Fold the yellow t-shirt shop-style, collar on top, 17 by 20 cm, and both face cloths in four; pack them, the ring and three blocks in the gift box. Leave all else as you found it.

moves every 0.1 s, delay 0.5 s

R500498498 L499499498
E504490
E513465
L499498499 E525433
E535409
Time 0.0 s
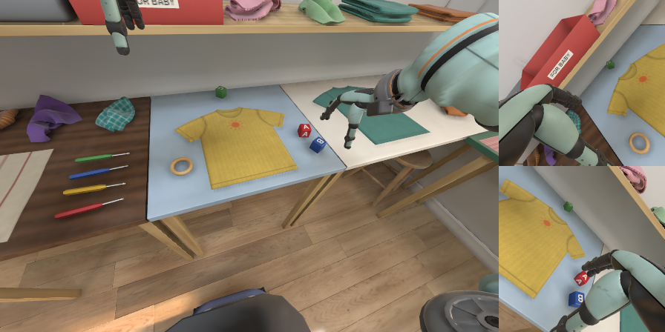C552 R555561323500600500476500597081t513490603i518589604m503590605e625538269 L462521316500600500524500403080t513510603i518411604m503410605e407505258 E486536

E537402
E532418
E520448
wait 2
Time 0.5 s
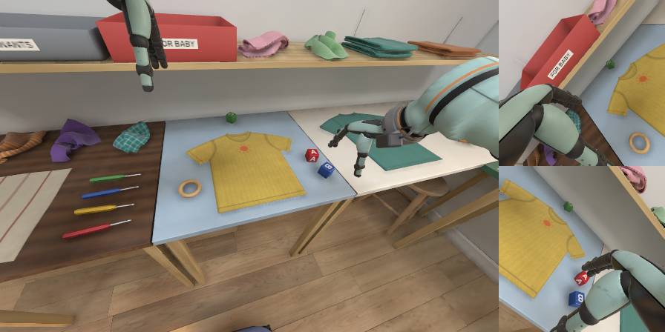C542 R561564317500600500482500598081t513490603i518589604m503590605e627542259 L468524316500600499518500402080t513510603i518411604m503410605e410509262 E489526

hold
hold
hold
hold
E499503
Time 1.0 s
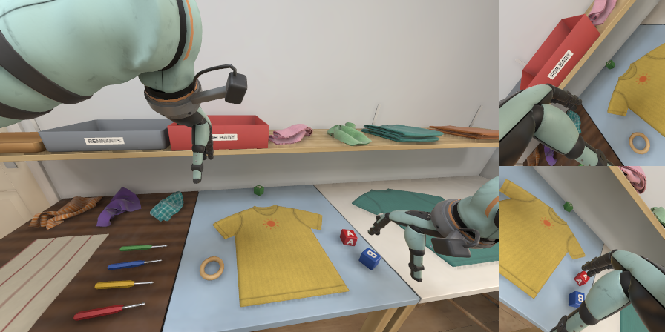C523 R572572307500600500495500600081t513490603i518589604m503590605e631550241 L480532318500600500505500400080t513510603i518411604m503410605e416517271 E497506

E497521
E493551
E489584
E486610
E484620
E485613
E488588
E493553
